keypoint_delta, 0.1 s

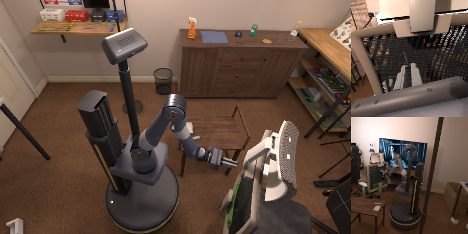R 336 885 483, 94 -2 -33, -33 -19 -92, 11. Base. Camera 1783, 3 74 67, 100 -4 0

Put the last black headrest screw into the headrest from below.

R507490478491484475496496496 B500500500
